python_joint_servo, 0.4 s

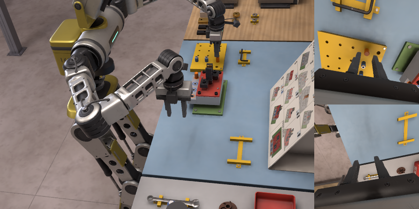R joints 97 64 -80 112 -81 104 -41, 395 -280 1079, 0 0 -100, 100 1 0, 40. L joints 90 54 -96 97 -91 84 -136, 463 268 952, 0 0 -100, 0 -100 0, 31. Torso joints 439. Base. Camera 670 -1291 2017, -24 72 -65, 97 22 -12
right.servo_j([1.691, 1.109, -1.390, 1.949, -1.411, 1.815, -0.711])
right.gripper.move(0.040)
left.servo_j([1.570, 0.938, -1.674, 1.696, -1.584, 1.471, -2.381])
left.gripper.move(0.031)
torso.move(0.439)
base.move(0.000, 0.000, 0.000)

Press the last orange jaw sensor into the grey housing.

left.servo_j([1.556, 0.936, -1.679, 1.696, -1.598, 1.456, -2.378])
